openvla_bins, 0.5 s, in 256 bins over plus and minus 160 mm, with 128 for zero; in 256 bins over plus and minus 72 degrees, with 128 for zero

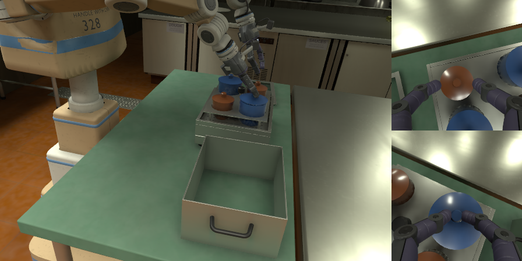R 179 -118 936, 56 66 50, 17 49 -85, 11, tips 0 -14 145, 0 13 145. L 218 -216 1042, 35 89 29, -44 43 -79, 43, tips 0 30 146, 0 -30 146. Base. Camera 1343, 6 -87 -50

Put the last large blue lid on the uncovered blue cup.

127 130 129 128 128 128 0 128 128 128 128 128 128 128 128 128 128 128 128 88 128 128 128 128 128 128 128 128 128
